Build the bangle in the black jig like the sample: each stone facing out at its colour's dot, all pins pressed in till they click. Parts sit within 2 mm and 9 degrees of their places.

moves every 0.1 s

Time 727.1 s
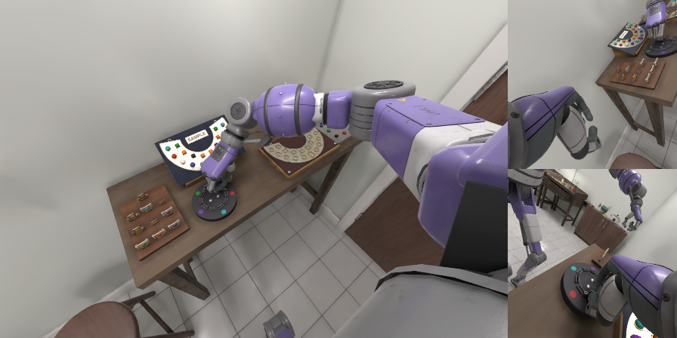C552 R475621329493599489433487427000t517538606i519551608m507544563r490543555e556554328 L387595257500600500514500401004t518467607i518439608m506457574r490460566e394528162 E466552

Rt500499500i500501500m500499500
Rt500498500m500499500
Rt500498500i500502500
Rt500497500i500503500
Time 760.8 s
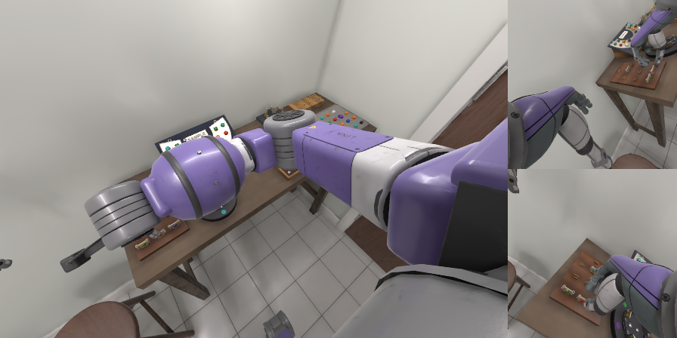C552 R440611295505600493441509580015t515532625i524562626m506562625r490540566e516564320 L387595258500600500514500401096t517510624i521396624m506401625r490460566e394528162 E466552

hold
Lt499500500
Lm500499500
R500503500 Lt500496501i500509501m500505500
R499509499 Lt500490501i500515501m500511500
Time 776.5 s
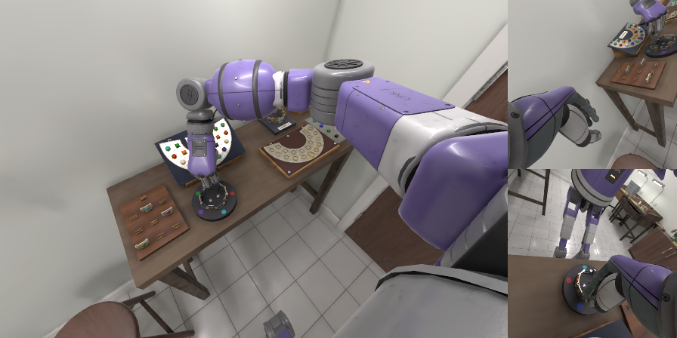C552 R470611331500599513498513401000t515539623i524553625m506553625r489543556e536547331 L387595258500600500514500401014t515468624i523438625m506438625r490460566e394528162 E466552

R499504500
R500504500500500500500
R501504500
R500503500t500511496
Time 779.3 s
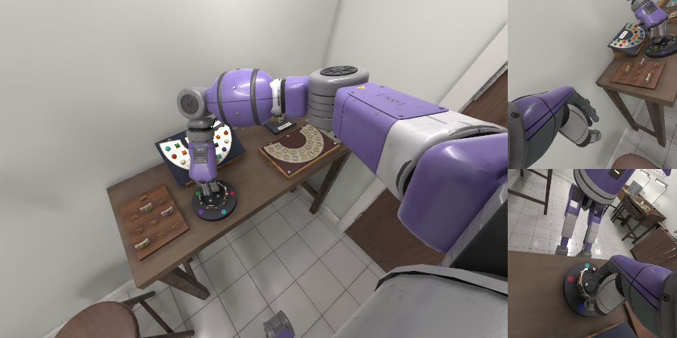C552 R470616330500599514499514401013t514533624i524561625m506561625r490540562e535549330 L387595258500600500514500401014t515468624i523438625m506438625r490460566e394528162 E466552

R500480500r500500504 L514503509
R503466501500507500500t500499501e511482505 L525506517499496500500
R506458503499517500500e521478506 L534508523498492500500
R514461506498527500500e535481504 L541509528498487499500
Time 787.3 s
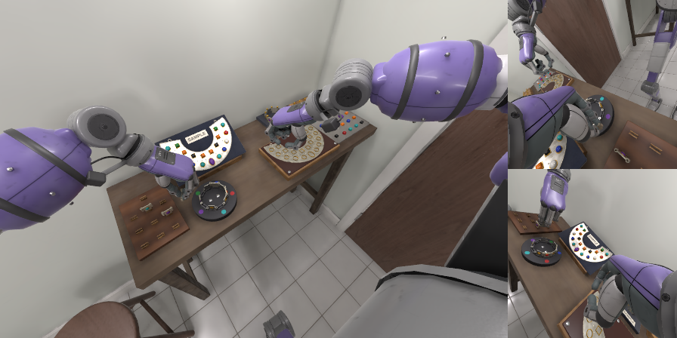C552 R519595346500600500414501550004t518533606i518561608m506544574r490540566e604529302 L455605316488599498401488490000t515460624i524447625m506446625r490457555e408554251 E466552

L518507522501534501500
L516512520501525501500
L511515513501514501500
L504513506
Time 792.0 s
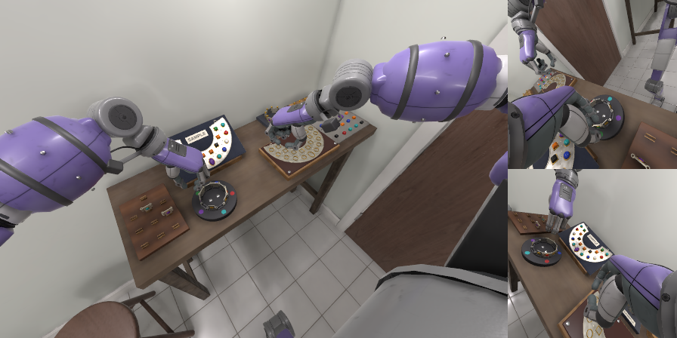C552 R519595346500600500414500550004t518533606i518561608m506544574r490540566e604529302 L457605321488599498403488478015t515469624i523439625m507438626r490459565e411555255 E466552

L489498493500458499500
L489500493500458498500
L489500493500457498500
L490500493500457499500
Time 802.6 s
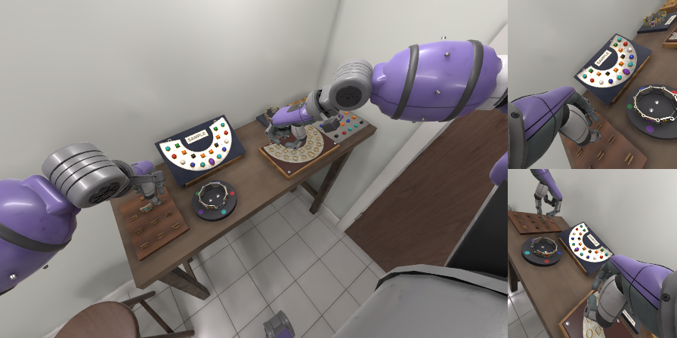C552 R519595346500600500414500550004t518533606i518561608m506544574r490540566e604529302 L438605313504600492535491407015t515468625i523438625m506438625r490459566e398561234 E466552

L467508498500471501500
L473512498500480501500
L484513499500489500500
L494511500500496500500
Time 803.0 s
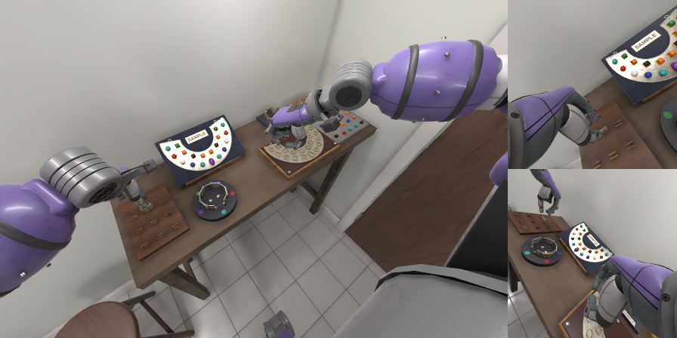C552 R519595346500600500414500550004t518533606i518561608m506544574r490540566e604529302 L427609312506600493562491422015t515468625i523438625m506438625r490459566e399563232 E466552

L499506500
hold
hold
hold
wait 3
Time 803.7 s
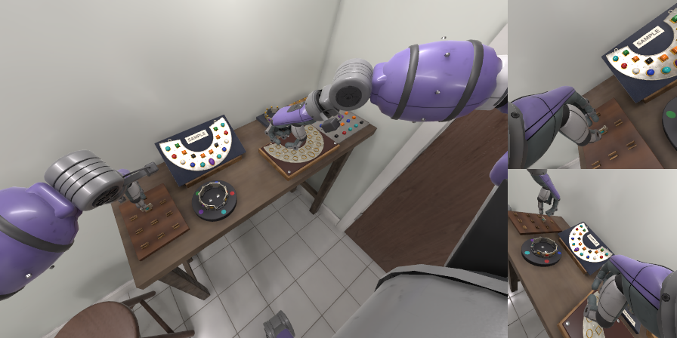C552 R519595346500600500414500550004t518533606i518561608m506544574r490540566e604529302 L427610312506600493562491422015t515468625i523438625m506438625r490459566e399564232 E466552

L500506501
L500513501
L501517500
L501515500
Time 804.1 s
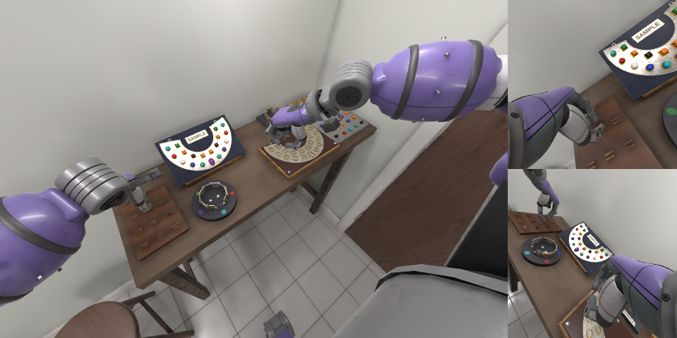C552 R519595346500600500414500550004t518533606i518561608m506544574r490540566e604529302 L427615313506600493562491422015t515468625i523438625m506438625r490459566e400565231 E466552

L500509500
hold
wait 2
Lt500493500i500504501m500505500
hold
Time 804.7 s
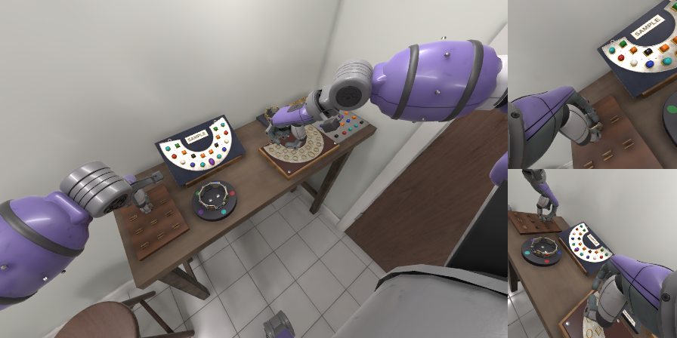C552 R519595346500600500414500550004t518533606i518561608m506544574r490540566e604529302 L427617313506600493562491422013t515467625i524439625m506438626r490459566e400566231 E466552

Li500505500m500506500
Lt500494499i500507499m500506499
Li500507500m500506500
Lt500498500m500500499
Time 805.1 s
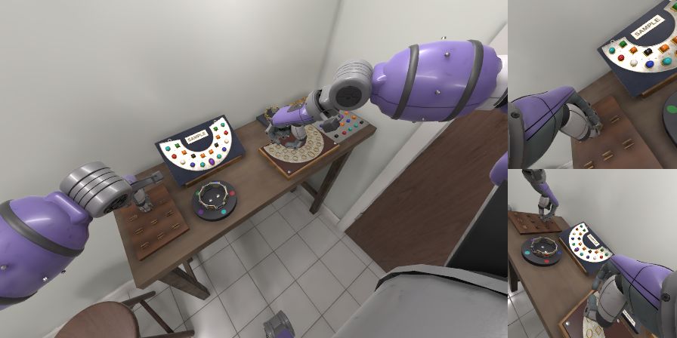C552 R519595346500600500414500550004t518533606i518561608m506544574r490540566e604529302 L427617313506600493562491422002t515462625i524445626m506445626r490459566e400566231 E466552

Lt500492498i499502499m500502499
Lt501486495i499503497m500504497r500500497
Lt501484494i499503497m500506497
Lt501488496m500505498r500500497
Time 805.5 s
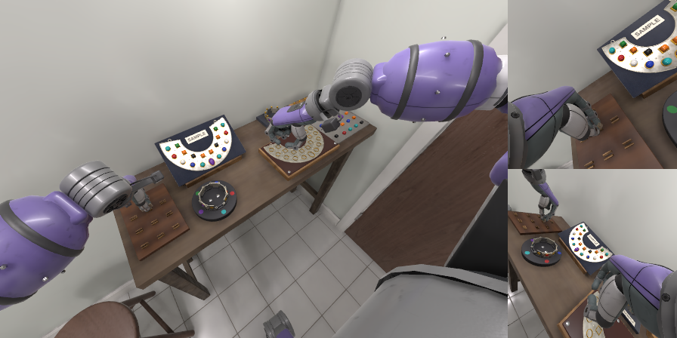C552 R519595346500600500414500550004t518533606i518561608m506544574r490540566e604529302 L427617313506600493562491422000t515459625i524445625m507445625r490459564e400566231 E466552

Lt501490496m499505498r500500497
Li499505498
L500494500t501489496r500500497
L500483500
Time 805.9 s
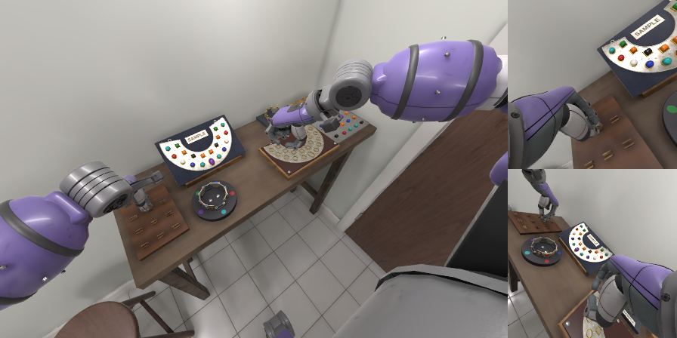C552 R519595346500600500414500550004t518533606i518561608m506544574r490540566e604529302 L427616312506600493562491422000t515460624i524446625m506445625r490459561e400566231 E466552

L510474501r500499497e498489508
L528470501e504490519
L548477501499500500500r500499497
L563487502498501499500t502488496i499505498m500506497r500499498
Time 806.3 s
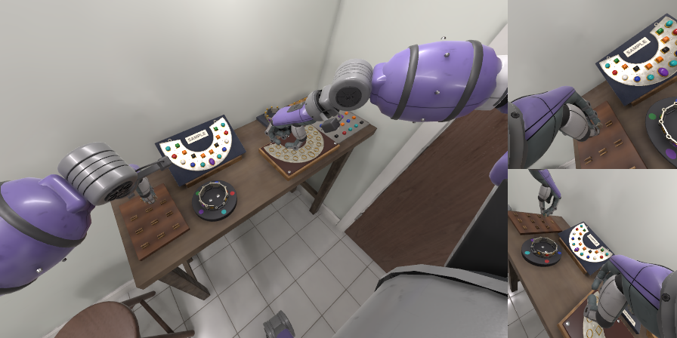C552 R519595346500600500414501550004t518533606i518561608m506544574r490540566e604529303 L437606313506600493562491422000t515460624i524445625m506445625r490458557e402563238 E466552

L569496502t502486495i499506498
L571500502498500498500t502485495m500507497r500499499e540508539
L567504502498500499500e537499538
L560509502e536498532
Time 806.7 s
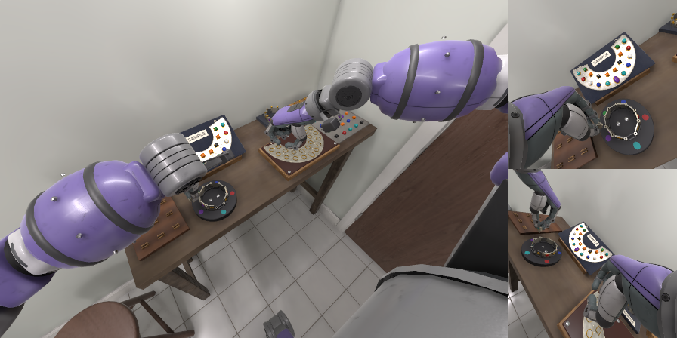C552 R519595346500600500414501550004t518533606i518561608m506544574r490540566e604529302 L465605313507599490562488422000t516459624i524445625m507445625r490457556e417566253 E466552

L542514501499501499500t501486495i498507497e528503519
L522515500
L506512500
hold
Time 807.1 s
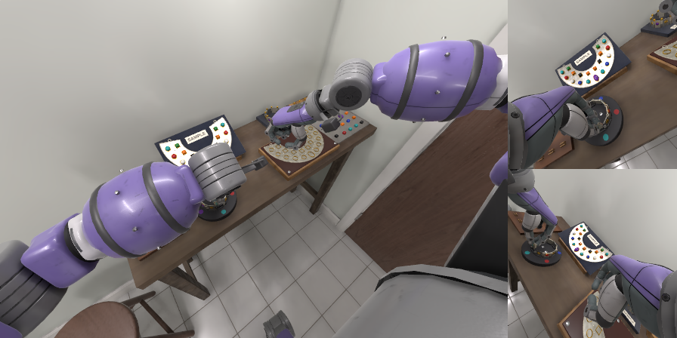C552 R519595346500600500414501550004t518533606i518561608m506544574r490540566e604529302 L476610314508599489561487422000t515459624i523446625m507445625r490457556e425568258 E466552

hold
hold
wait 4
L500501500
L500502499500501501500
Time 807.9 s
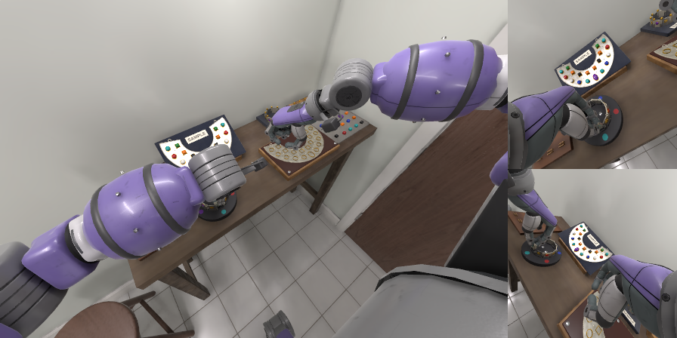C552 R519595346500600500414500550004t518533606i518561608m506544574r490540566e604529302 L476611314508599490561487422000t515459624i523446625m507445625r490457556e425568257 E466552

L501503498
L501504499
L500504500t502486495i499506498m499508496
L500504500
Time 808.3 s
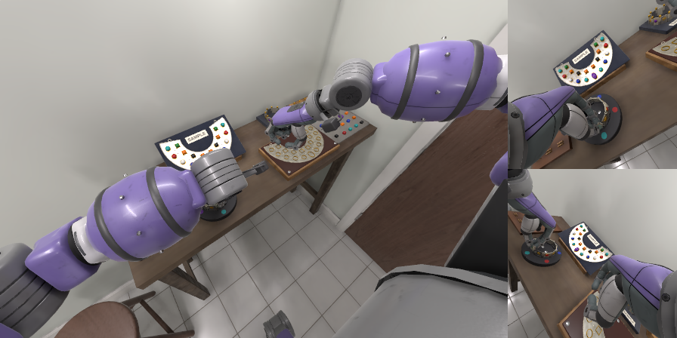C552 R519595346500600500414500550004t518533606i518561608m506544574r490540566e604529302 L476613313507599489560487421000t515459624i523446625m507445625r490457556e425569257 E466552

L499503501
L499502502
L498501502
L498500502
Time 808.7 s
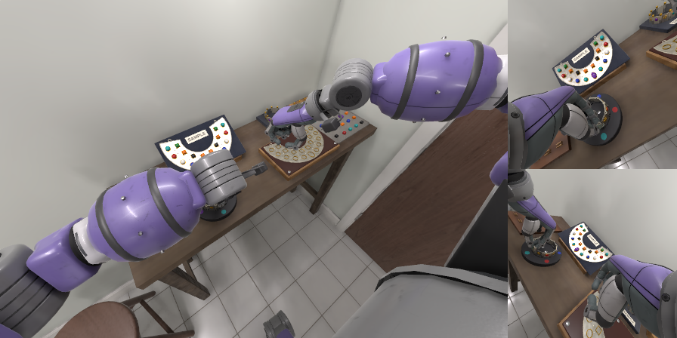C552 R519595346500600500414500550004t518533606i518561608m506544574r490540566e604529302 L476614314507599489560487421000t516459624i524445625m507445625r490457556e425569257 E466552

L499501502
L500502501
L500504500
L500505500
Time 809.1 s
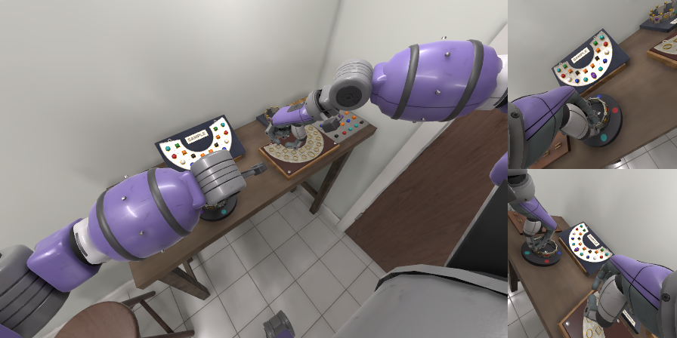C552 R519595346500600500414500550004t518533606i518561608m506544574r490540566e604529302 L476614314507599489560487421000t516459624i524445625m507445625r490457556e425569257 E466552

L500506500
L500504500
hold
hold
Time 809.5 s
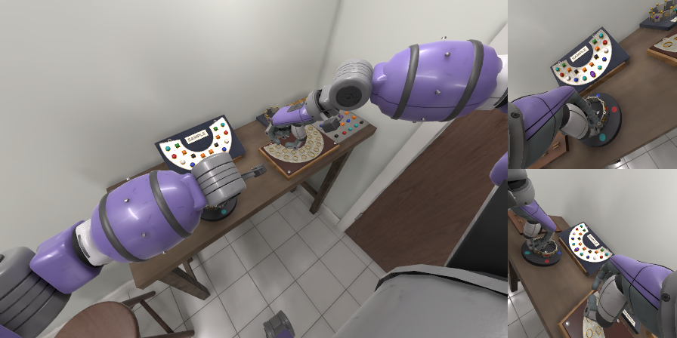C552 R519595346500600500414500550004t518533606i518561608m506544574r490540566e604529302 L476616314507599490560487421000t516459625i524445625m507445625r490457556e425570256 E466552

Lt501491497i499504499m499504498
Lt500499500i500501500m500501500
Lt500501500i500499500m500499500
Lt500501500i500498500m500498500
Lt500501500i500498500m500498500
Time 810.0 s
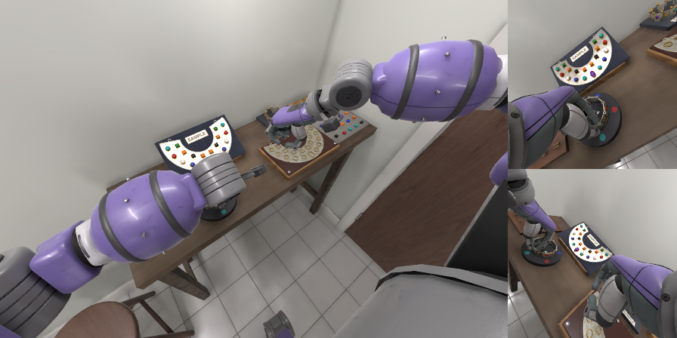C552 R519595346500600500414500550004t518533606i518561608m506544574r490540566e604529302 L476616314507599490560487421002t516461625i524444625m507444625r490457556e425570256 E466552

Lt500502500i500497500m500497500
L500501500t500508500i500494500m500494500r500501503
Lt500509499i500496500r500502506
Lt499505499m499497500r500503507
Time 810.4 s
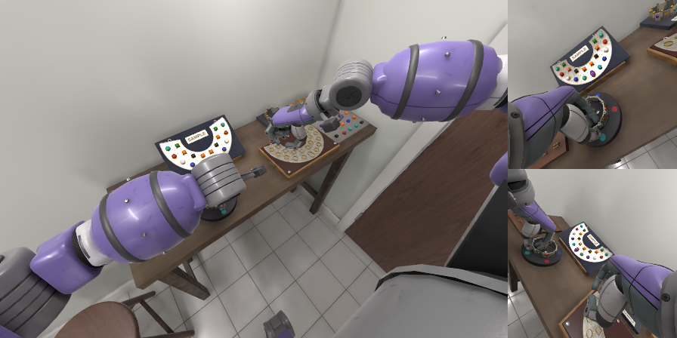C552 R519595346500600500414500550004t518533606i518561608m506544574r490540566e604529302 L476616314507599489560487421013t516467625i524439625m507438625r490458558e425570256 E466552

Lr500501506
R499498501501502500500 L500496500r500500504
R498493502501506500500 L500486500r500500503
R494489506502511499500 L499473500501501500500
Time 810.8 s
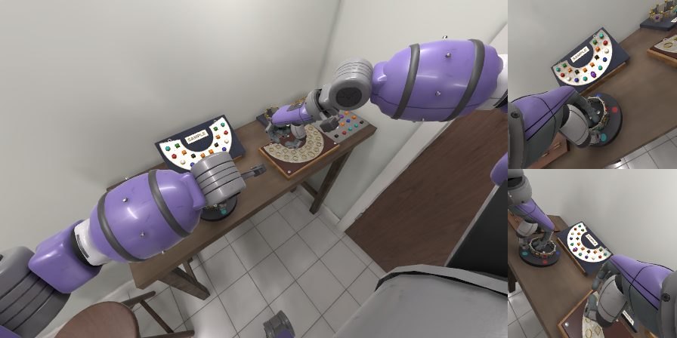C552 R518594347500600500415500553004t518533606i518561608m506544574r490540566e604529302 L476614314507599489560487421015t515469624i524439625m506438625r490460565e425569257 E466552

R486488514502519498500 L496457499501504501500e489475509
R478490522503525497500 L487451497501508501500e479468505
R473493528503529497500 L470458493502513502500e464470490
R471497530504531497500e458511538 L454474488503517502500e451479469
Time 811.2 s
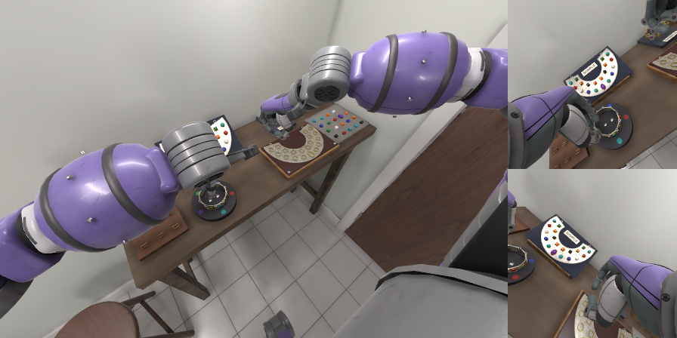C552 R511590355504600503436501577004t518533606i518561608m506544574r490540566e596532311 L470597313505600491552490415015t515469624i524439625m506438625r490460566e416559257 E466552

R470499530504531496500 L447488486505521502500
R471499529503530495500 L446496486506524502500
R475500524502526496500 L448500487506526502500
R481500519501520497500 L450500487506527501500
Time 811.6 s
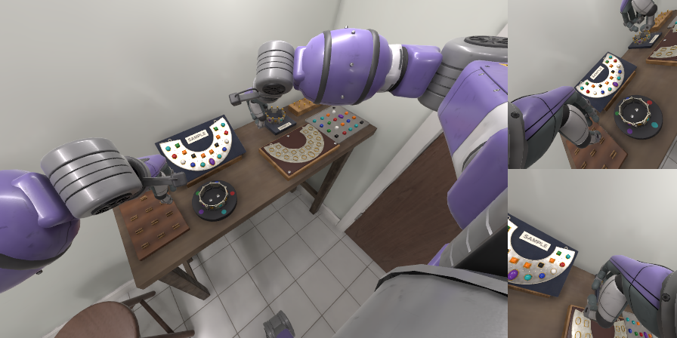C552 R500590366511599503472500596004t518533606i518561608m506544575r490540566e576536325 L449594308500600498522498403015t515469624i524439625m506438625r490460566e397554235 E466552

R487500513501513498500 L449501486506528500500e468482432
R493500507501507498500 L450501486506528499500e477480436
L448500487507528499500e484479442
L449500487507526498500
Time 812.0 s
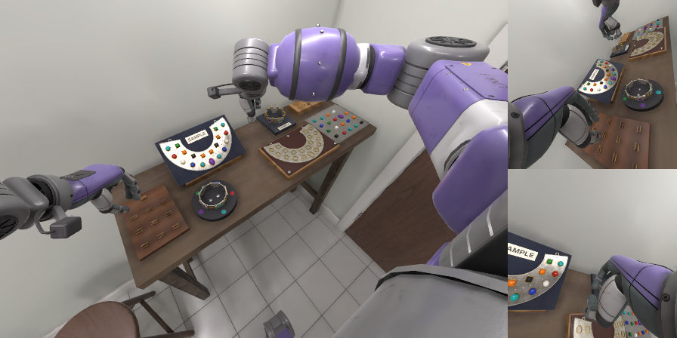C552 R496590370514599503485500599004t518533606i518561608m506544575r490540566e568538328 L428594302501600507483507402015t515469624i524439625m506438625r490460566e386547210 E466552

R501501500500500500500 L448500487506525498500
L448500489506523498500
L445500488505521498500
L444500487504519498500
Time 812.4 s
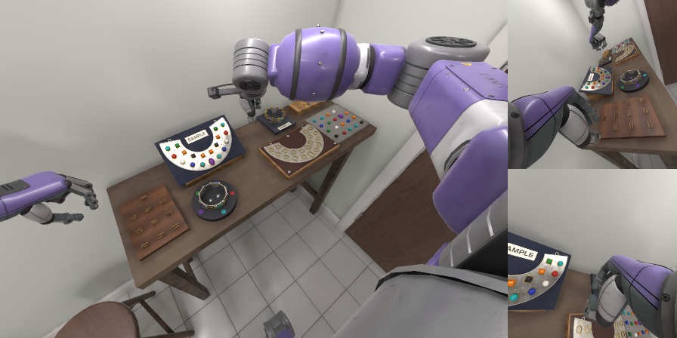C552 R496590370514599503485499599004t518533606i518561608m506544575r490540566e568538328 L406594297507599514453515413015t515469624i524439625m506438625r490460566e385543198 E466552

L447499487504515498500
L455500489503511498500
L468500492
L482500496
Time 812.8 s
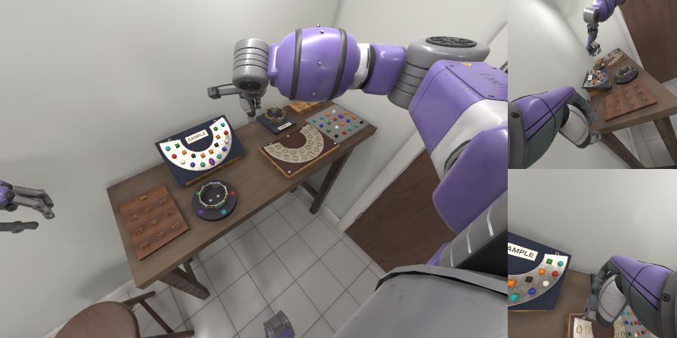C552 R497590370514599503485499599004t518533606i518561608m506544575r490540566e568538328 L388594293513598516440520422015t515469624i524439625m506438625r490460566e386545198 E466552

L492500498
hold
hold
hold
hold
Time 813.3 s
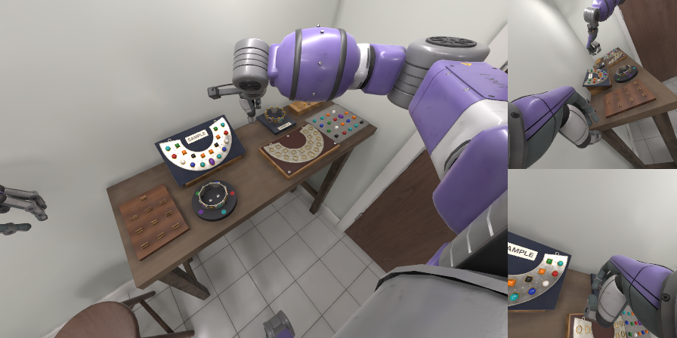C552 R497590370514599503485500599004t518533606i518561608m506544575r490540566e568538328 L386594292512598516440520422015t515469624i524439625m506438625r490460566e386545198 E466552

B500497500
B501492500
B501486500
B501480500
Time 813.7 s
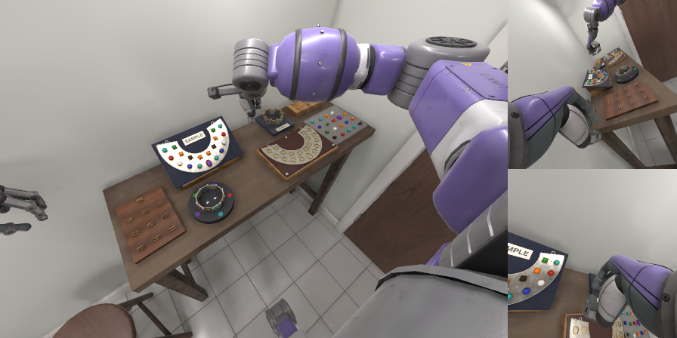C552 R497590370514599503485499599004t518533606i518561608m506544575r490540566e568538328 L386594292512598516440520422015t515469624i524439625m506438625r490460566e385545198 E466552

B501476500
B502471500
B502468500
B502465499
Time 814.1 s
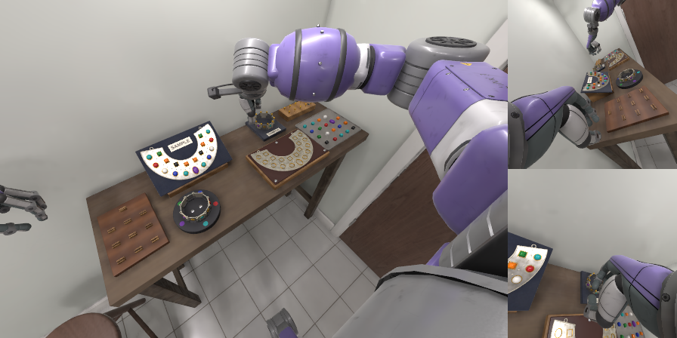C552 R497590370514599503485499599004t518533606i518561608m506544575r490540566e567538327 L386594292512598516440520422015t515469624i524439625m506438625r490460566e384545197 E466552

B502463499
B503461500
B503461500
B503462500
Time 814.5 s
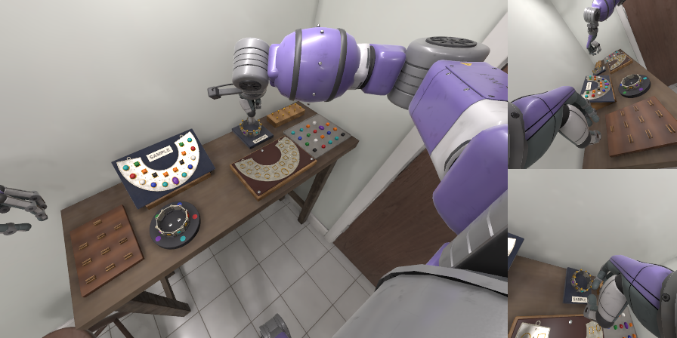C552 R496590370514599503485500599004t518533606i518561608m506544575r490540566e567538327 L386594292512598516440520422015t515469624i524439625m506438625r490460566e384545197 E466552

B502464500
B502465500
B502467500
B502472499
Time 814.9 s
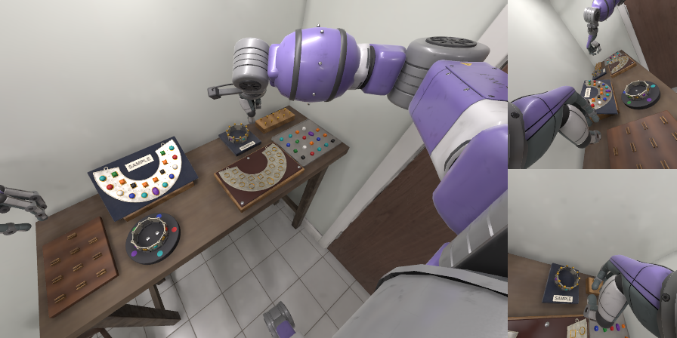C552 R496590370513599502485500599004t518533606i518561608m506544575r490540566e567538327 L386594292512598516440520422015t515469624i524439625m506438625r490460566e384545197 E466552

B502476500
B501480500
B501486500
B500492500
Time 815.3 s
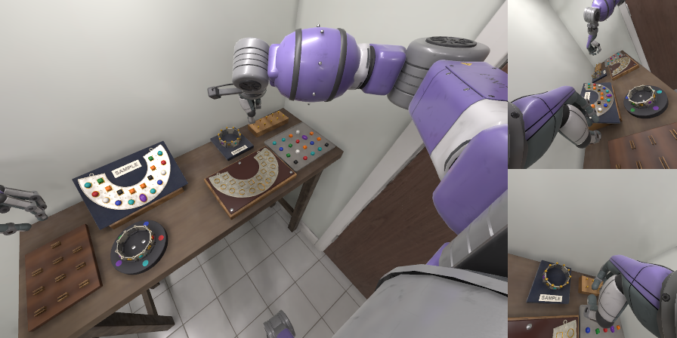C552 R496590370513599502485500599004t518533606i518561608m506544575r490540566e567538328 L386594292512598516440520422015t515469624i524439625m506438625r490460566e385545198 E466552

hold
hold
hold
hold
